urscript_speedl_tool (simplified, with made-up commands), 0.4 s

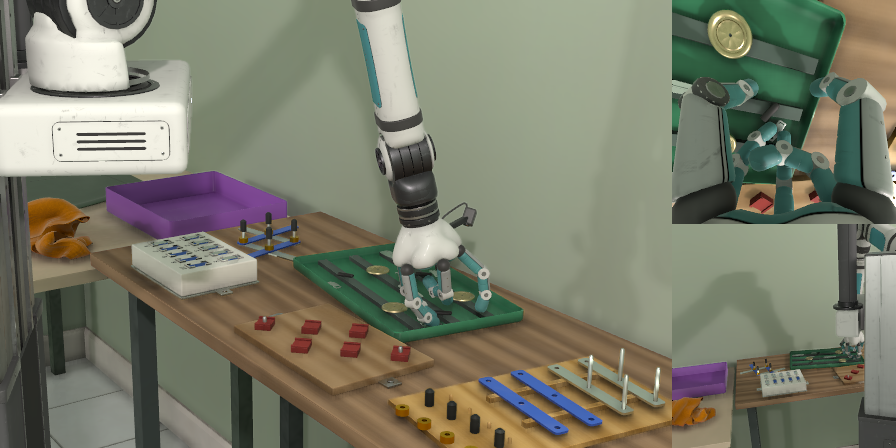R 163 610 1568, 24 97 2, -22 7 -97, 49, tips 0 -59 147, 56 -18 146, -12 -17 94, -10 14 147, -16 -6 147. Camera 634, 0 29 96, 100 -1 0

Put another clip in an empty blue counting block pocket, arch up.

speedl(in_tool([0.004, 0.000, -0.016, 0.00, 0.00, 0.00]), a=5)
rq_move(178)
set_thumb([0.000, 0.000, 0.000])
set_index([0.000, 0.000, 0.000])
set_middle([0.000, 0.000, 0.000])
set_ring([0.000, 0.000, 0.000])
set_little([0.000, 0.000, 0.000])
